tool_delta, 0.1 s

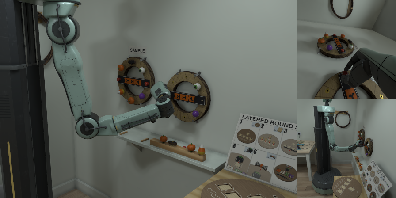R 91 307 1463, 43 28 86, -58 -65 50, 6, tips 20 39 148, 21 74 150, 8 53 81, -14 50 72. Camera 566, 0 22 98, 100 -1 0

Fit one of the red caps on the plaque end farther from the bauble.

R497500505500500500494t500504499i500496499m500500500r500500500
